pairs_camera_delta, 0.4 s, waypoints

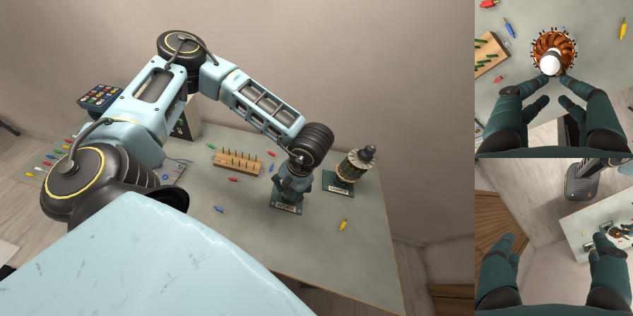R 435 171 -53, 0 59 81, -74 -54 39, 112, tips 19 -66 131, 19 66 131, -19 66 131, -19 -66 131. L 153 91 524, 6 52 85, 68 60 -42, 15, tips 19 16 131, 19 -15 131, -19 -15 131, -19 15 131. Base. Head 42 54. Camera 648, 0 -59 -81

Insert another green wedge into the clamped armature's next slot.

R: position x=+0 y=+0 z=+0 | L: position x=-14 y=-21 z=-4 rotation rx=+0.0 ry=+2.8 rz=+3.9 grip=-1 thumb thumb_x=+0 thumb_y=+0 thumb_z=+1 index index_x=+0 index_y=-1 index_z=+0 middle middle_x=+0 middle_y=+1 middle_z=+0 ring ring_x=+0 ring_y=-1 ring_z=+0 | base forward=+0 left=+0 turn_left=+0.0 | head pan=-0.1 tilt=+0.0
